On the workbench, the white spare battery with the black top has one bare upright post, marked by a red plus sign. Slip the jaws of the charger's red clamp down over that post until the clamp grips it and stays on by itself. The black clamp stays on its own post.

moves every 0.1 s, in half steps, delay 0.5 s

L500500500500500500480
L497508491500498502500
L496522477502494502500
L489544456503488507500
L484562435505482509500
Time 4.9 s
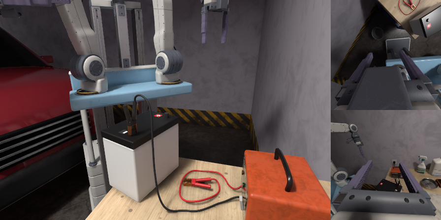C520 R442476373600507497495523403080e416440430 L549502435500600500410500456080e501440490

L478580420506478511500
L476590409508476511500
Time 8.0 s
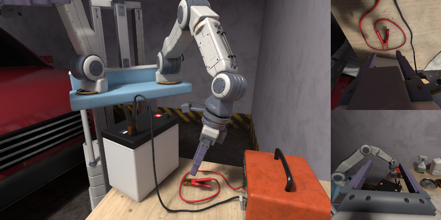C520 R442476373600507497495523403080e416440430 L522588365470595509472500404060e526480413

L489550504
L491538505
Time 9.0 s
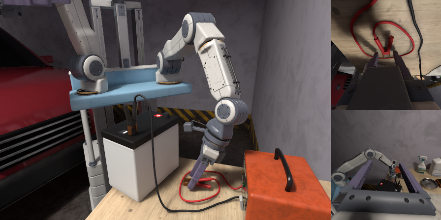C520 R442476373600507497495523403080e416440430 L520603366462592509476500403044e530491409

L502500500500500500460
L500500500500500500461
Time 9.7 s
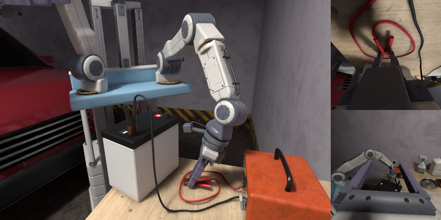C520 R442476373600507497495523403080e416440430 L520603366462592509477500403023e530491408

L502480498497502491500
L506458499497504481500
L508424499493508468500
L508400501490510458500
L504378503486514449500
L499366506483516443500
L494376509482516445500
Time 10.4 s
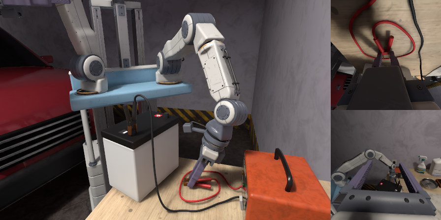C520 R442476373600507497495523403080e416440430 L520602366464593509476500403023e528489409

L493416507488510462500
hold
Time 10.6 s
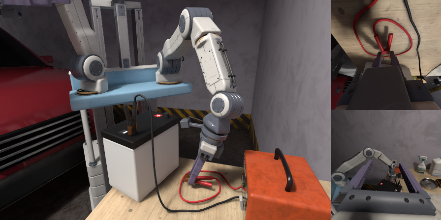C520 R442476373600507497495523403080e416440430 L521596366472596508474500403024e524481412

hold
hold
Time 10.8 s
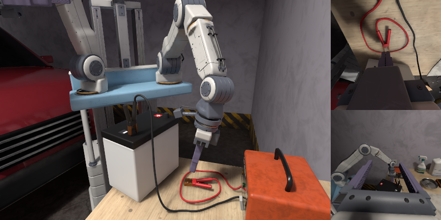C520 R442476373600507497496523403080e416440430 L521584366490599503470500405000e518471418

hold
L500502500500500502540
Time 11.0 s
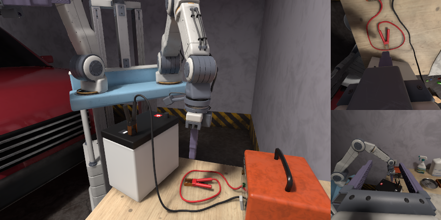C520 R442476373600507497496523403080e416440430 L520575367504600499466500406000e513464424

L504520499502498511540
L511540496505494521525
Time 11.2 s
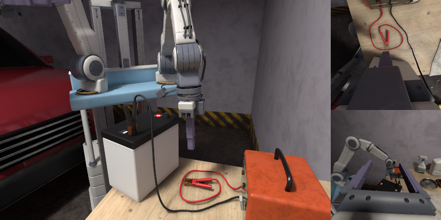C520 R442476373600507497496523403080e416440430 L520574367507600498466500406000e512463425

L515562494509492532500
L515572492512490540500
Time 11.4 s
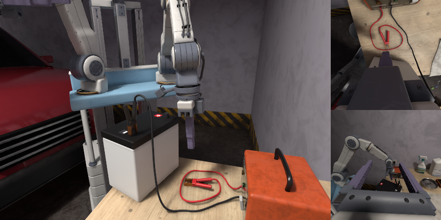C520 R442476373600507497495523403080e416440430 L520573367507600498466501406000e512463425

L509576493513490545500
L505576495513488547500
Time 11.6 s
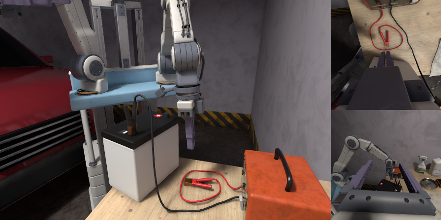C520 R442476373600507497495523403080e416440430 L520574367507600498465500406034e512463424

L499574496511488546500
L496572497510490542500
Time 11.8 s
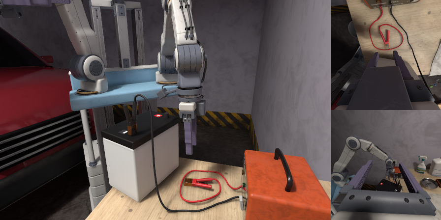C520 R442476373600507497495523403080e416440430 L521578367498600501468500405044e515466421

L494566499505492529500
L492560501
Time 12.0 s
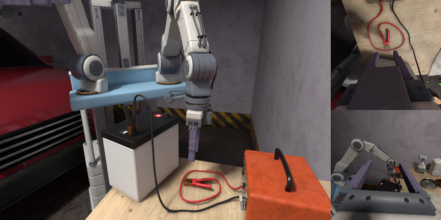C520 R442476373600507497495523403080e416440430 L522583366490599503470500405044e520472417

L492548501
L492536501
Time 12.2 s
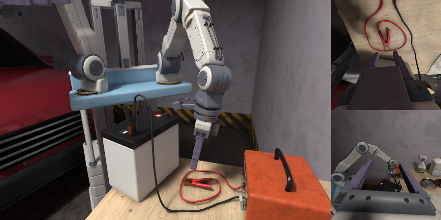C520 R442476373600507497495523403080e416440430 L522589366477597507473500404044e525479413

L492524501500500500500
L494514501
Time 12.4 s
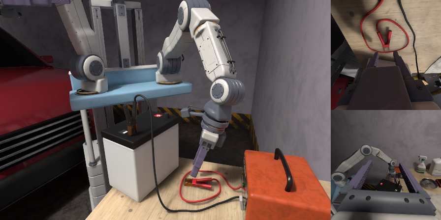C520 R442476373600507497495523403080e416440430 L522595366466594509475500403044e529486411

L496508501
hold
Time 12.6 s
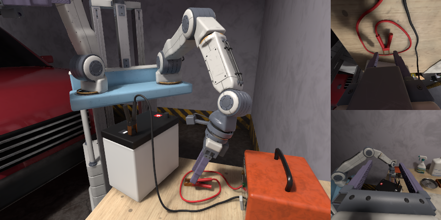C520 R442476373600507497495523403080e416440430 L521600366462592509477500403044e530490409

hold
hold
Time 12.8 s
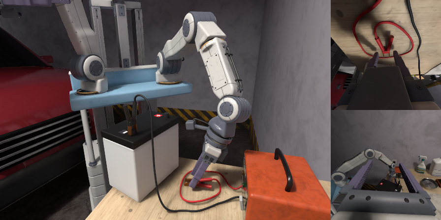C520 R442476373600507497495523403080e416440430 L521603366462592509477500403044e530491409

L500500500500500500460
L500500500500500500460
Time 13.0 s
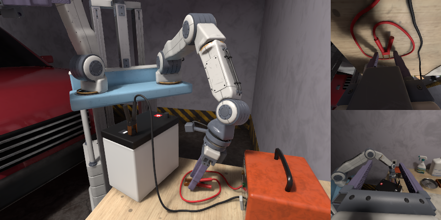C520 R442476373600507497495523403080e416440430 L520604366462592509477500403044e530492408

L500500500500500500462
hold
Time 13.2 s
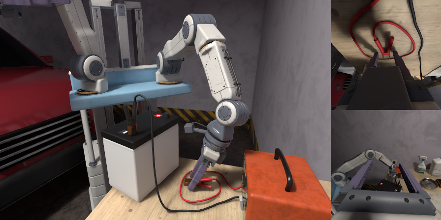C520 R442476373600507497495523403080e416440430 L520604366462592509477500403044e530492408

hold
hold
L504480499499502492500
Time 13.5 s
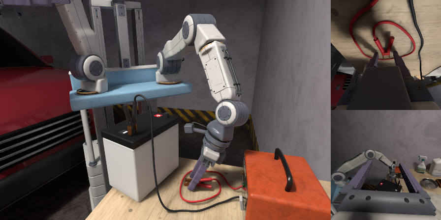C520 R442476373600507497495523403080e416440430 L520604366462592509477500403025e530492408

L506458499497504481500
L508424499493508468500
L508400501490512458500
L504378503486514447500
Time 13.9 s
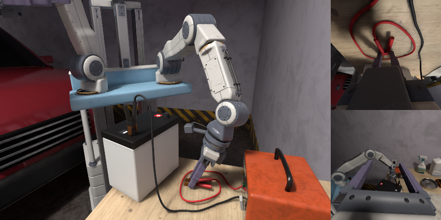C520 R442476373600507497495523403080e416440430 L520604366462592509477500403024e530492408

L497366506483516441500
L490358511480518436500
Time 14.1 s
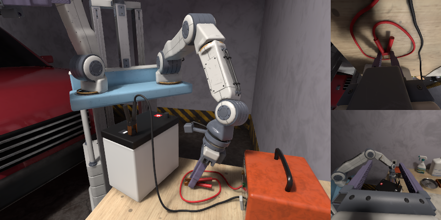C520 R442476373600507497495523403080e416440430 L521602366465593509476500403024e529489409

L485358516476518435500
L480362521474518437500
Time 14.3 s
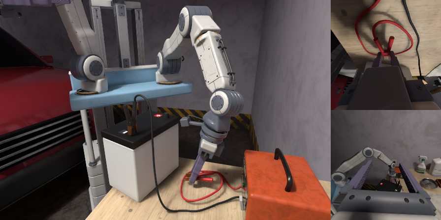C520 R442476373600507497495523403080e416440430 L522592366478597507473500404024e525482412

L478366527471520439500
L469374531471520439500
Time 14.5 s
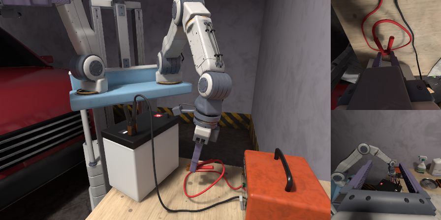C520 R442476373600507497496523403080e416440430 L522584366490599504470501405024e519472417

L461382540469522438500
L449396551469522440500
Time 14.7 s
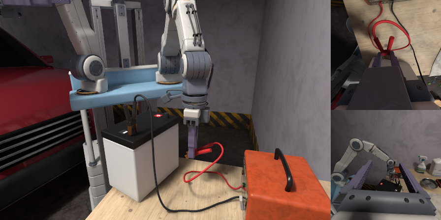C520 R442476373600507497496523403080e416440430 L521573367508600497465500406024e511462425

L440410559467524442500
L435426565466522446500
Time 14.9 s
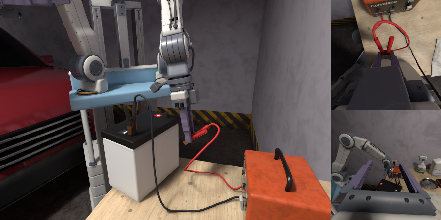C520 R442476373600507497496523403080e416440430 L518560370528595486458499409024e506455434

L435440565465522450500
L442454560468520458500
